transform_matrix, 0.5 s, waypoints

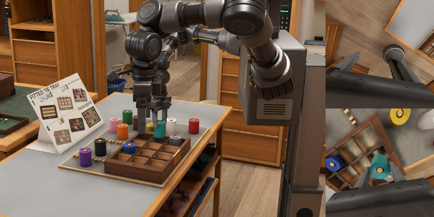R 458 -277 144, 0 0 -100, -58 -81 0, 53. L 449 473 444, 0 0 -100, 0 -100 0, 110. Base. Camera 328 1629 894, 6 -94 -34, -100 -6 0
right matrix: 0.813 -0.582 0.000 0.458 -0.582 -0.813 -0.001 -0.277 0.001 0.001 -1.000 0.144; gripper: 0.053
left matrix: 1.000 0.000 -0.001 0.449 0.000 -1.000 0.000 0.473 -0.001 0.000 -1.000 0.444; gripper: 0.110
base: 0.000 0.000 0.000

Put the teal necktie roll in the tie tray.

right matrix: 0.813 -0.582 0.001 0.458 -0.582 -0.813 -0.001 -0.276 0.002 0.000 -1.000 0.090; gripper: 0.044
left matrix: 1.000 0.000 0.000 0.449 0.000 -1.000 0.000 0.473 0.000 0.000 -1.000 0.444
